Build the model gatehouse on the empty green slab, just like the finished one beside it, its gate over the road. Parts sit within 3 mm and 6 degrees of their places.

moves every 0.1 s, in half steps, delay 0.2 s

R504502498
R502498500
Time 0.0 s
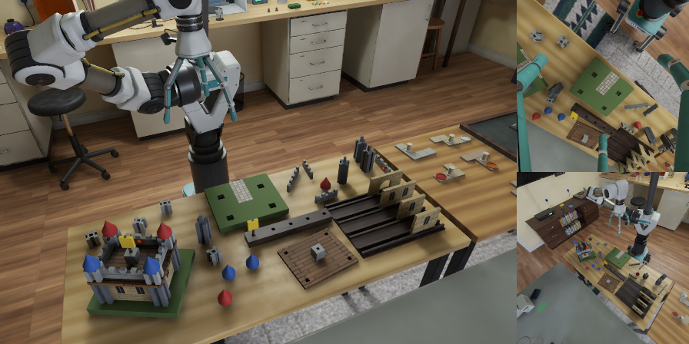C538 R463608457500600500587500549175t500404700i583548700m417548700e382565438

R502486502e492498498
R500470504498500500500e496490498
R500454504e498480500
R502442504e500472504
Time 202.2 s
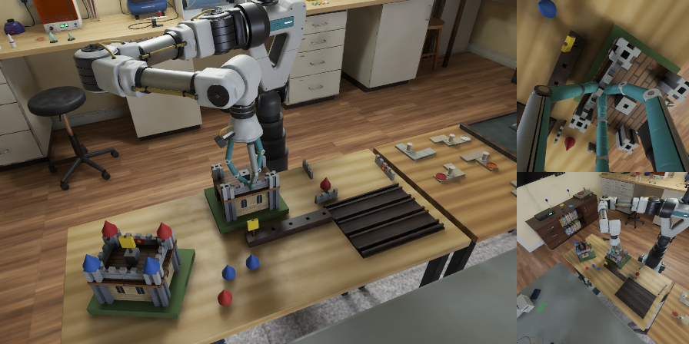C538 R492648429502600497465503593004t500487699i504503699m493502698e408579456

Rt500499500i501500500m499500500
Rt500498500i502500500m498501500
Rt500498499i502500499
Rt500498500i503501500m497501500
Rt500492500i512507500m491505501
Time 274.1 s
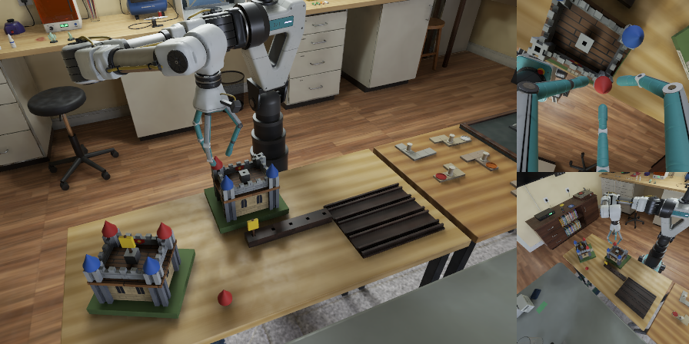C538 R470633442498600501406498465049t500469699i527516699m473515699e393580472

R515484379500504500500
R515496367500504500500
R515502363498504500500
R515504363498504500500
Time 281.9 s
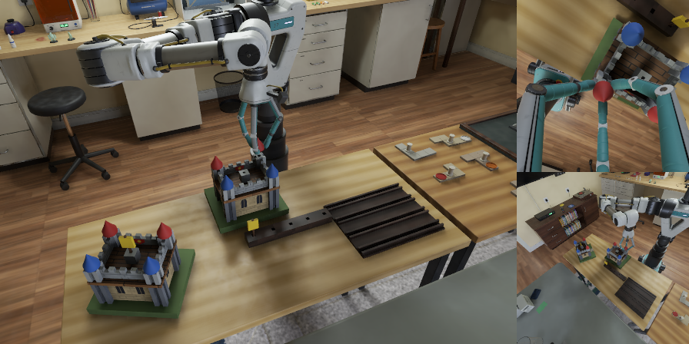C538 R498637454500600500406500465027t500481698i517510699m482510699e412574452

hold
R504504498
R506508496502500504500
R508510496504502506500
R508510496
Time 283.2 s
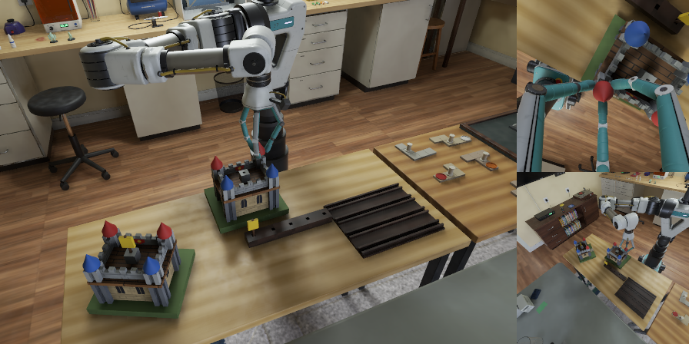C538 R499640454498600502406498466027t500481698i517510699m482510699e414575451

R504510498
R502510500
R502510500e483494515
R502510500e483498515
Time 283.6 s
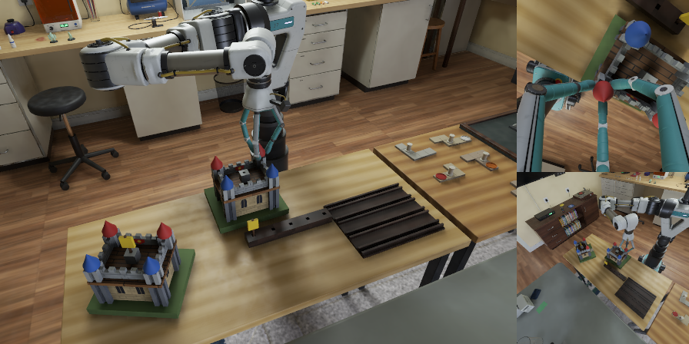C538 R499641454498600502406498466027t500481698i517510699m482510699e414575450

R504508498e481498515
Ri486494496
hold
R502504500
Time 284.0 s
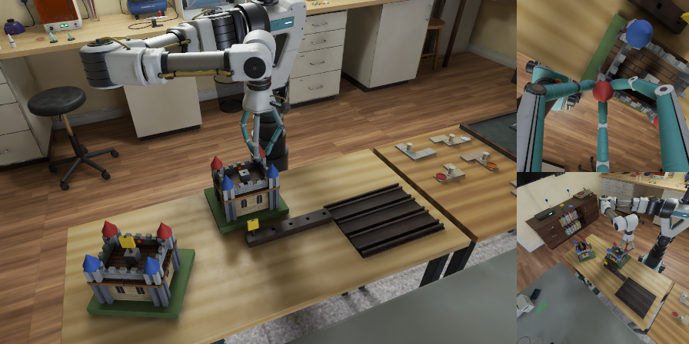C538 R499642454498600502406498466027t500481698i517510699m482510699e414575451

hold
hold
hold
hold
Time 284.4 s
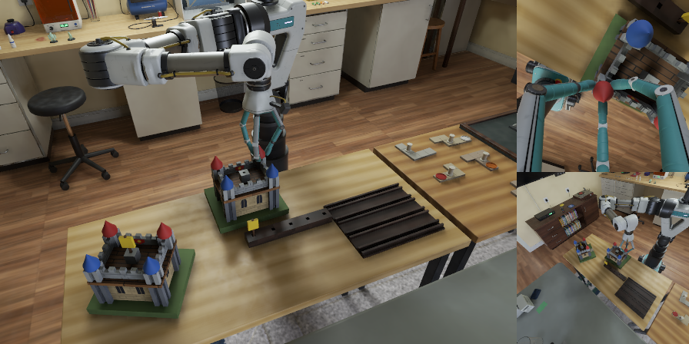C538 R499643454498600501406498466027t500481698i517510699m482510699e414575451

hold
Rt500504499i493496498m508496498
Rt500501500i500500501m500500501
Rt500499500i501501500m499500500
Rt500498500i501501500m499501500
Rt500498500i502501499m499501499
Rt500497500i502501500m498501500
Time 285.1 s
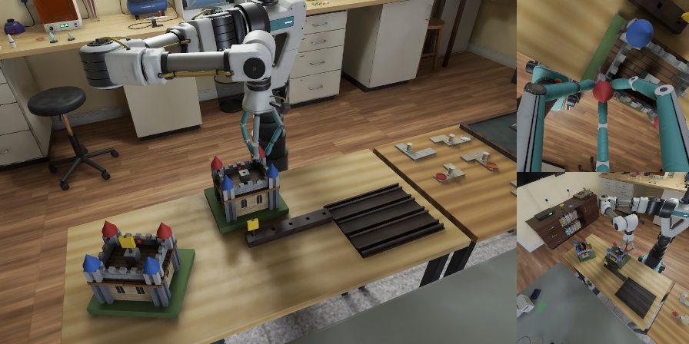C538 R499642454498600501406498466030t500480699i518511700m481511700e414575451

Rt500495500i505503500m495503500
Ri504502500
Rt500496501
Ri502500500
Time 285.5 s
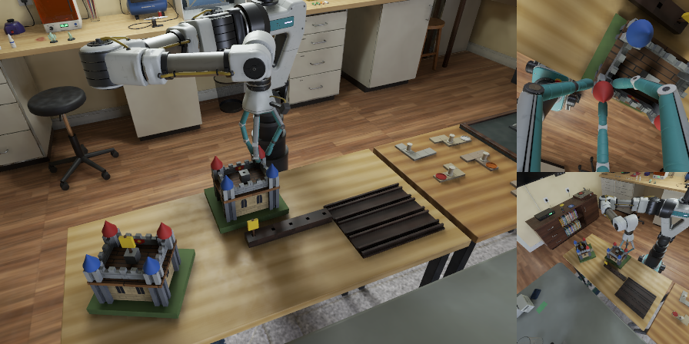C538 R499643454498600502406498466036t500476699i521513699m479512700e414575451

R504494498
R504482498
R504464498
R506446498
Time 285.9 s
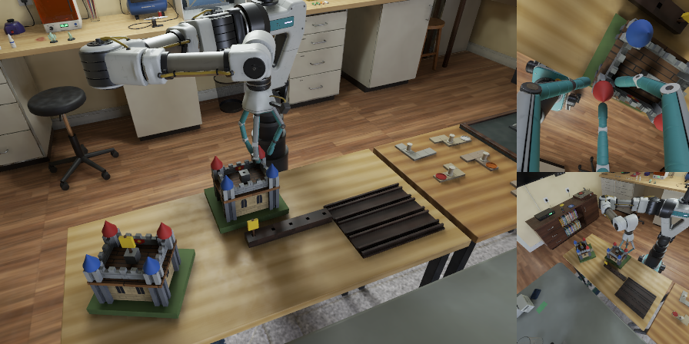C538 R499642454498600502406498466044t500472700i524514699m475514700e414575451

R503442482500510502500
R500450458500526502500
R494468430498548502500
R491484407498566500500
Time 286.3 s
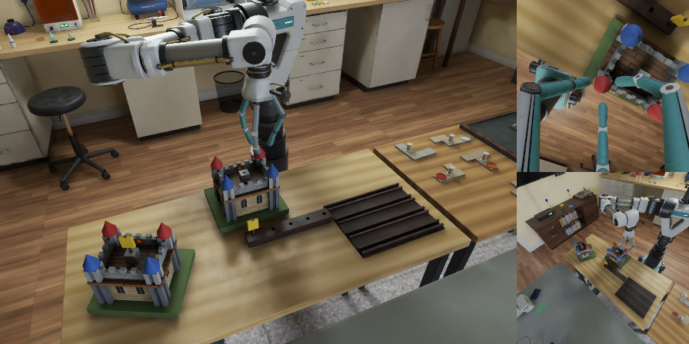C538 R499633453497600501405498469044t500472700i524514699m475514700e415572450

R489496397496576500500
R489502397496580500500
R489508401496582500500e483500511
R491514405496584500500e487498509
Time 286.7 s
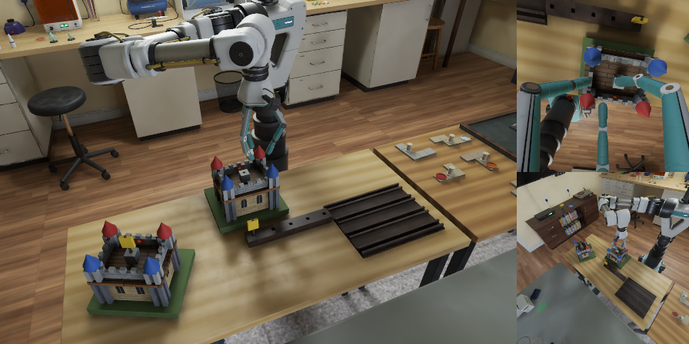C538 R497630437498600502400498507044t500472700i524514699m475514700e415572451

R491522409496584500500e487500509
R491530411498582500500
R493544415498580500500
R494558424498578500500
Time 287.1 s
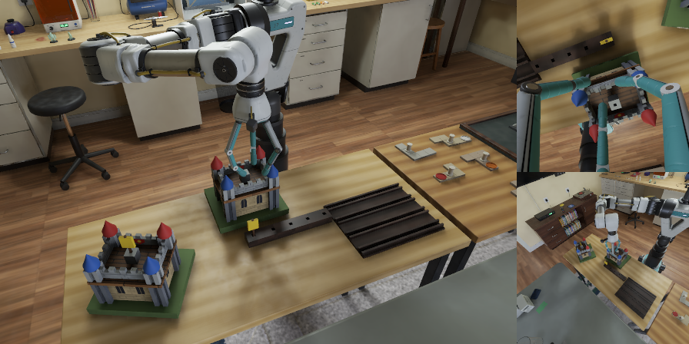C538 R495632421499600501416499554044t500472700i524514699m475514700e416572450

R495568438496570500500
R496572456496560500500
R499568474498546498500
R501562486498534500500
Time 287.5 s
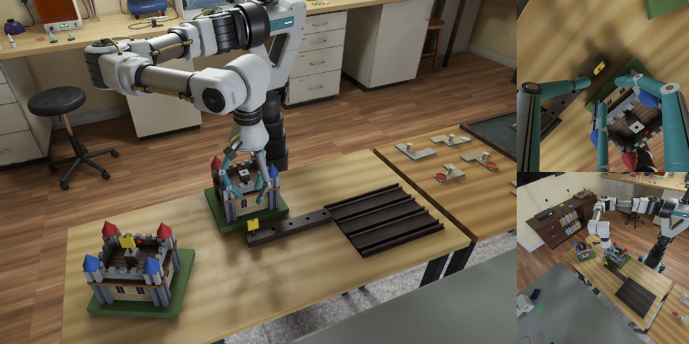C538 R493642409499600501448499585044t500472700i524514699m475514700e418574448

R500548494500520500500
hold
hold
hold
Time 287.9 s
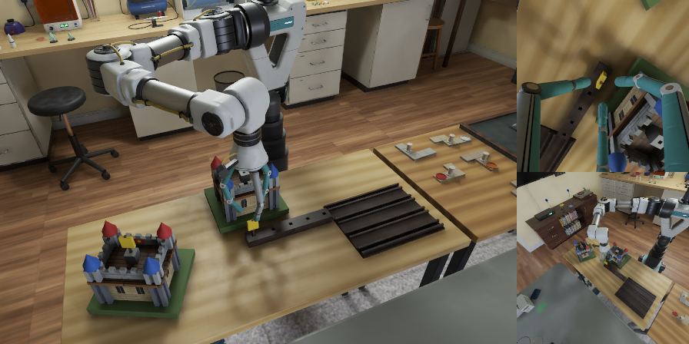C538 R493651406500600500465500594044t500472700i524514699m475514700e418577448

hold
R504516498496502500500t500505500i496498500m505497500
R504530498494502500500
R504540500t500505500m505497500
R504540500t500505500i496498500m505497500
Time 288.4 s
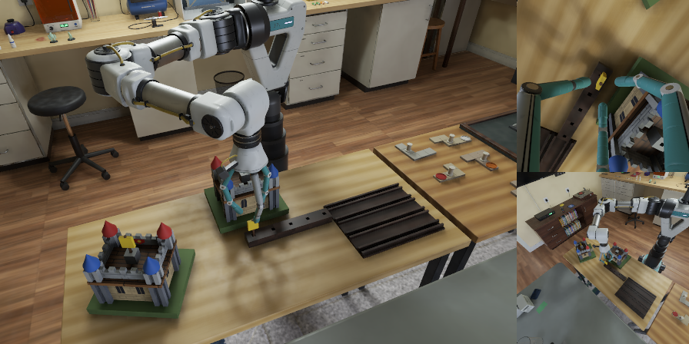C538 R493652406500600500466500594042t500473700i524513699m476514700e418578448

R504536498
R502528498i496498501e481500513
R502518498t500504499i496498499m505497498
Rt500501500i499499500m500500499
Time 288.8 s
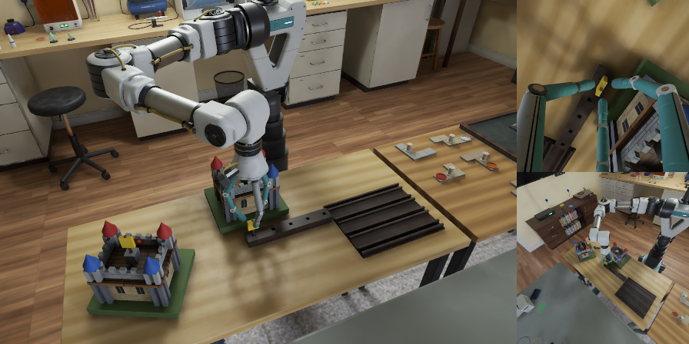C538 R493659406500600498466502594028t500480700i519511699m483510700e417579448

Rm499501500
hold
Rt500499500
hold
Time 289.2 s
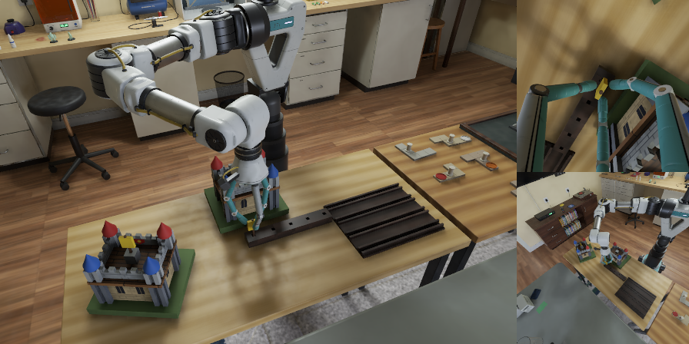C538 R493661406500600498466502594023t500482699i516509699m485509699e417579448

Rt500505500i496498500m504498500
Rt500505500
Rt500505500i496498500m504498500
Rt500505500i496498500m504497500
Rt500505500i496498500m504497500
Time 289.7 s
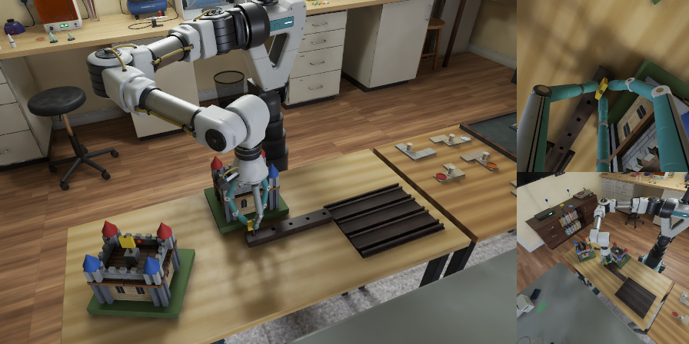C538 R493660406500600498466502594017t500486700i513507699m487508699e417579448

Rt500505500i496498500m504497500
Rt500500499i496497500m499500500
Ri496497500m499500500
Ri495496500
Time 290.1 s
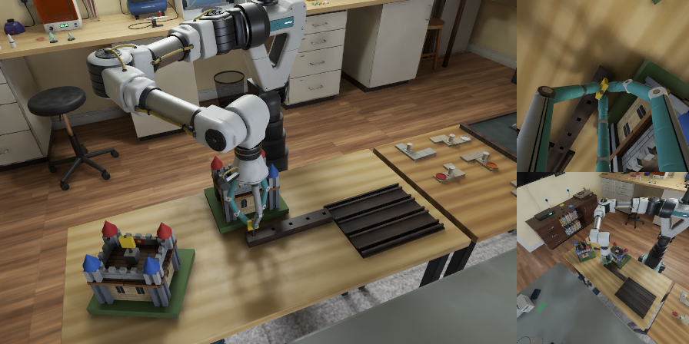C538 R493660406500600498466502594010t500489700i510507700m490506700e417579448

Rt500504499i498498498m504497498
Rt500509498i494496497m509494497
Rt500513496i490493494m514492494
R504496498i489491495
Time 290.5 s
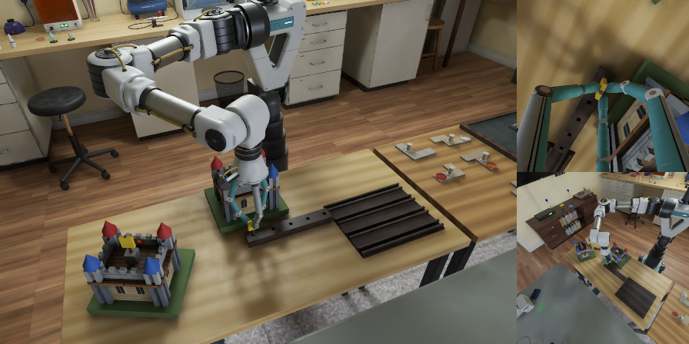C538 R493660406500600498466502594008t500488699i507505700m490506699e417579448

R504482500t500512496i490490495m508492496
R502464500m506492497
R502448500t500511496i491490495m506491497
R502434502i490492495m510492496
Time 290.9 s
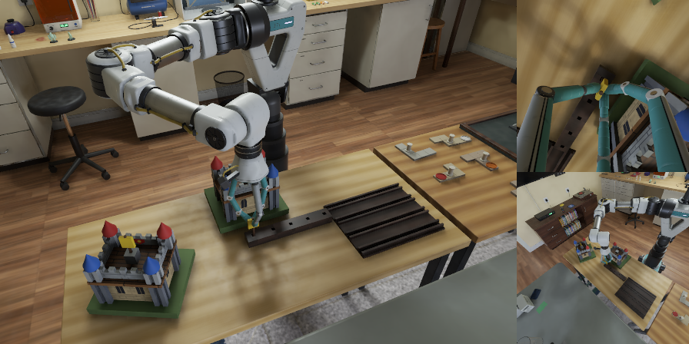C538 R493659406500600498466502594004t500490699i505505698m495505698e418579448

R502420504
R501406514
R499396528502500500500
R495396548e469474524
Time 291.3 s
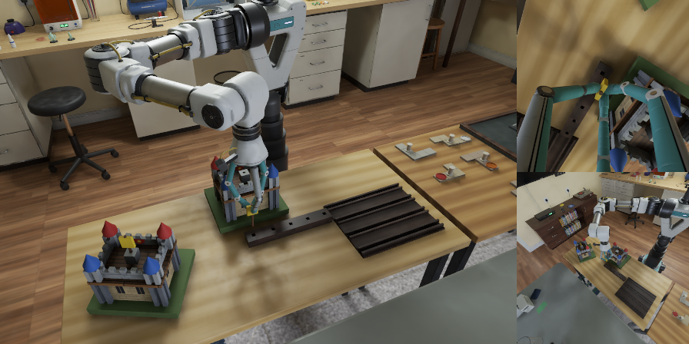C538 R493646407500600497466503594003t500490699i505505698m495505698e417576449

R494404570e464478528
R491422586502500502500e458486536
R491442598504500502500e456494536
R489464598e456500538
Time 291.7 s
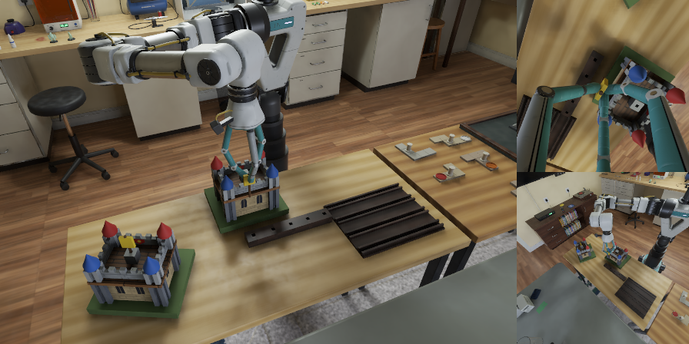C538 R492629416501600498466502594003t500490699i505505698m495505698e414572451

R491482592
R492500580
R495518562
R498530542
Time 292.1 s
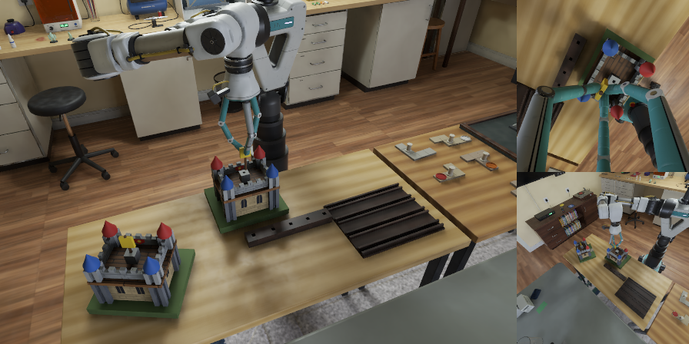C538 R490622433500600499466501594003t500490699i505505698m495505698e410571455

R501536524
R501530510504500500500
R502520502
hold
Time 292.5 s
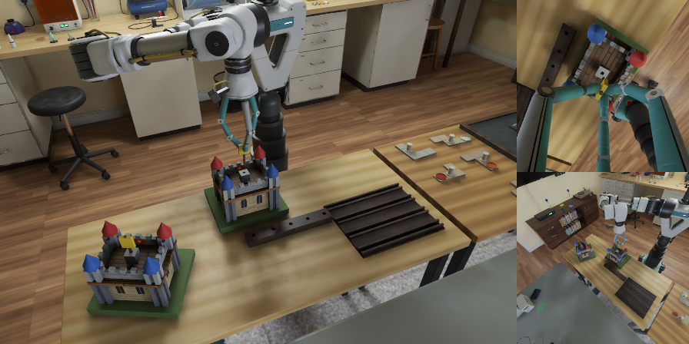C538 R489627440500600499466501594003t500490699i505505698m495505698e407573457

hold
hold
R502502498498500500500
R500504494496498496500
R498506492494498492500
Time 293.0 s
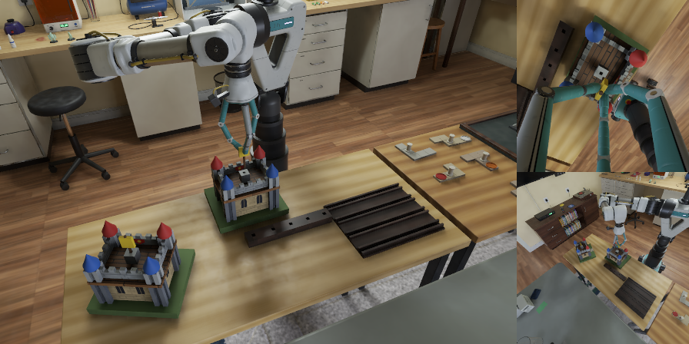C538 R489628440500600500466500594003t500490699i505505698m495505698e406573457

R495508490495498490500
R496508492494498492500
hold
R504506498i491491495m510492495
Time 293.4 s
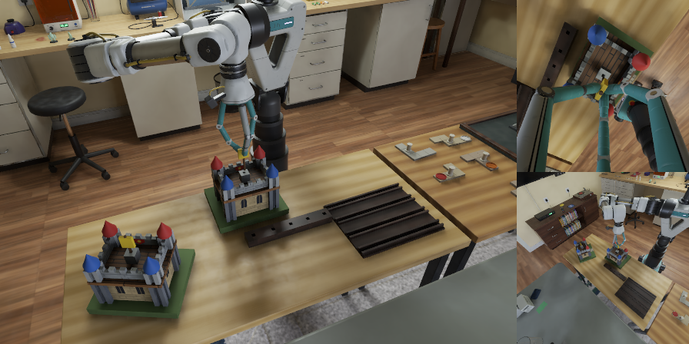C538 R488629439504600498465504594003t500490699i505505698m495505698e404575460

R504506498
R502508498
Ri489492495
R502506498
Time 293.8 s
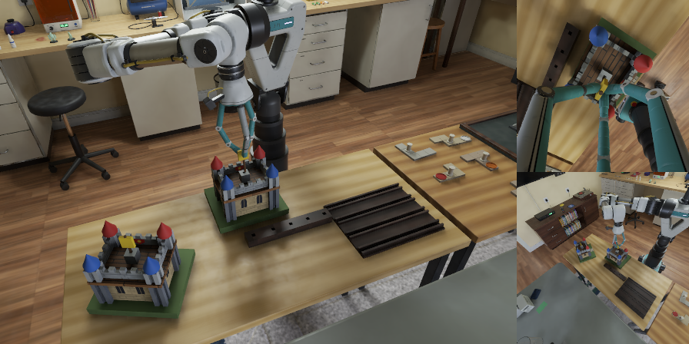C538 R488630439506600496465506593003t500490699i505505698m495505698e402575461

R504508498
R504510498
R504512500
R502516500
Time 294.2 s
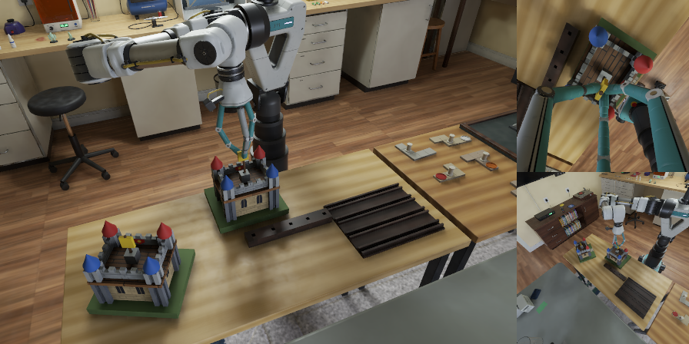C538 R488630439506600496465506593003t500490699i504505698m495505698e402576461

R502502498
hold
hold
hold
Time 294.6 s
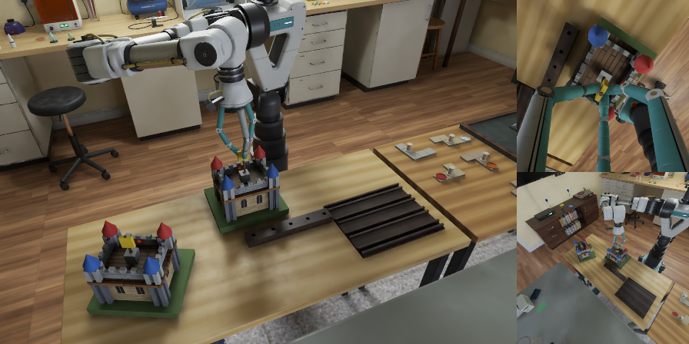C538 R488631439506600496465506593003t500490699i504505698m495505698e402576462

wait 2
R504498500
R504494500
R504494500
hold
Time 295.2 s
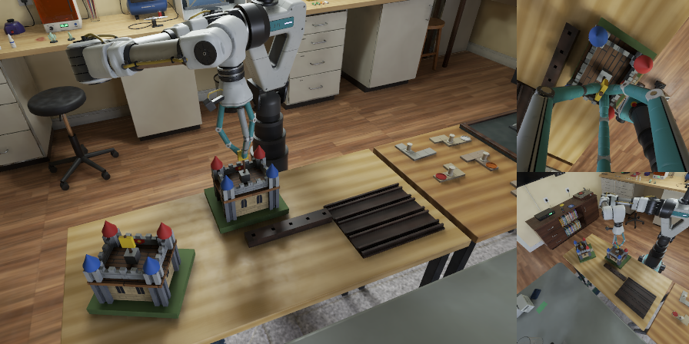C538 R488630439506600496465505593003t500490699i504505698m495505698e402576461

hold
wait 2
R504502498498500502500
R504504498496500504500
hold
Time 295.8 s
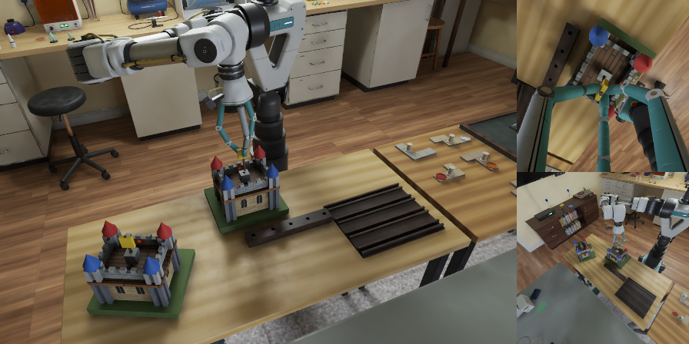C538 R488629439506600496465506593003t500490699i504505698m495505698e402576461

R502506500
R502506500
R502508500
hold
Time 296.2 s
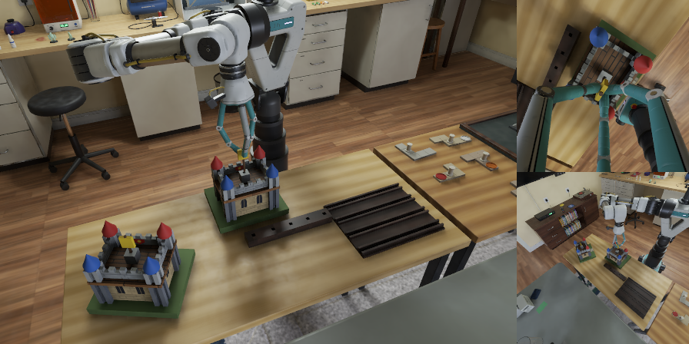C538 R488630439504600494465507593003t500490699i504505698m495505698e403575461

R504508498
hold
R502508498
R502510498
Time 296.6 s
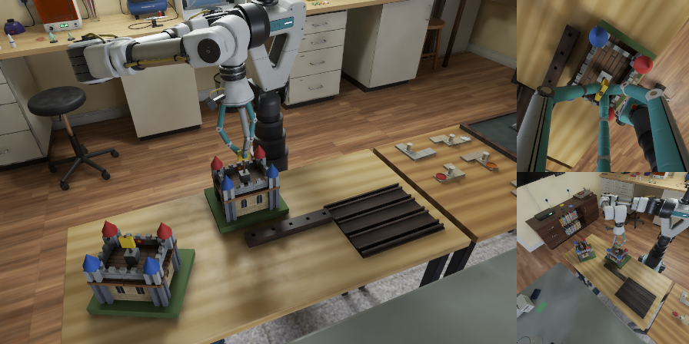C538 R488631439504600494465507593003t500490699i504505698m495505698e403576461

R502512500
R502516500
R502502498
hold
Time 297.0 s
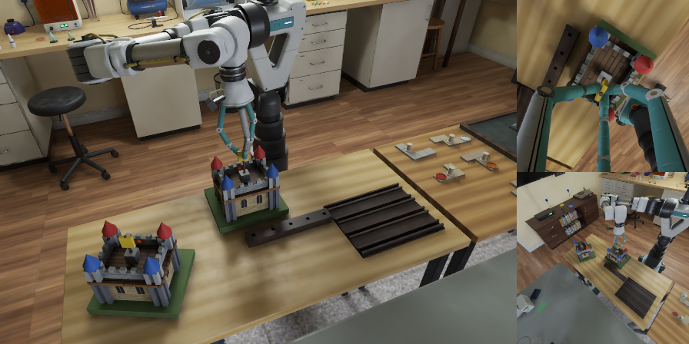C538 R488631439504600494465507593003t500490699i504505698m496505698e402576461

Rm509492496
hold
hold
hold
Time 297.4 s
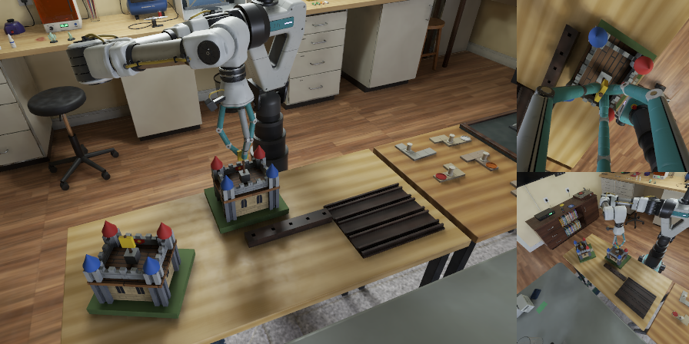C538 R488631439504600494465507593003t500490699i504505698m495505698e402576461

R504496498
R504490500
hold
hold
hold
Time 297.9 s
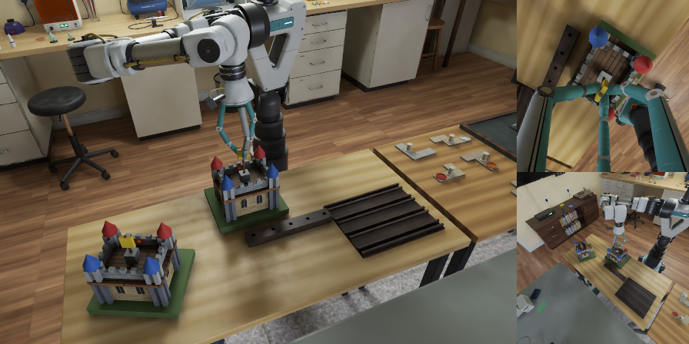C538 R488630439504600494465507593003t500490699i504505698m495505698e403576461

hold
R508502500
R512502501
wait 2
R504502500
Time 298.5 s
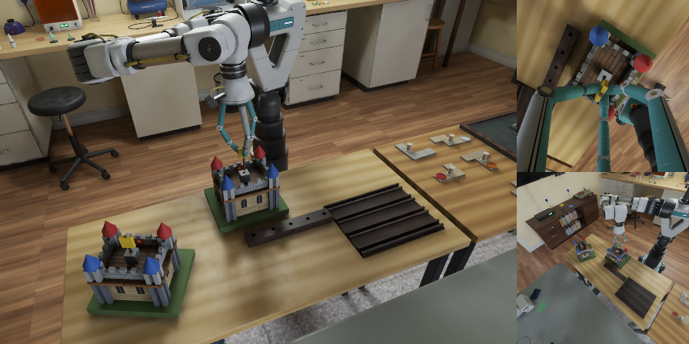C538 R489630439504600494465507593003t500490699i504505698m495505698e403575460

hold
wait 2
R498504498
R492504496
R492506496
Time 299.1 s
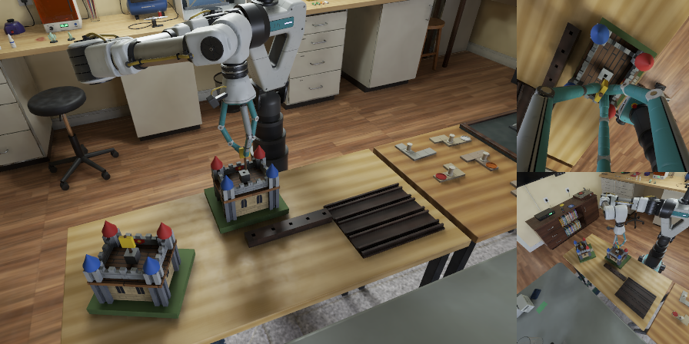C538 R489630439504600494465507593003t500490699i504505698m495505698e404575460

R496508498
hold
hold
R504502498
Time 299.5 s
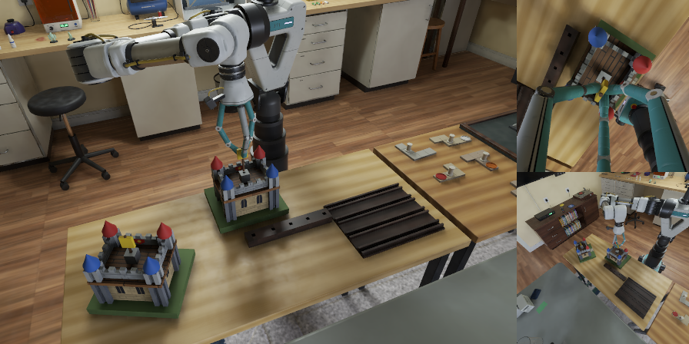C538 R488630439504600494465507593003t500490699i504505698m495505698e402576461

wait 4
R502504498
hold
R504506498
R504506500
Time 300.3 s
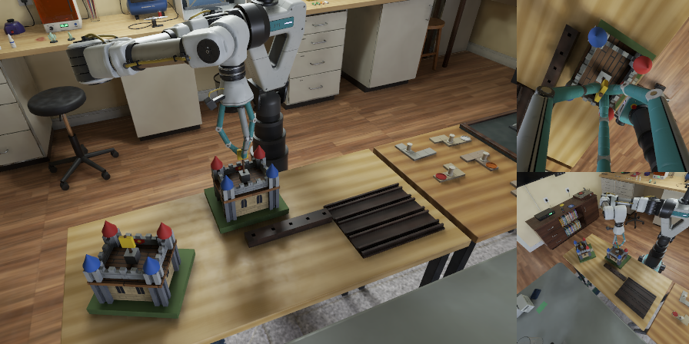C538 R488631439504600494465507593003t500490699i504505698m495505698e402576461

R504506500
R502506500
R502508498
R502510498
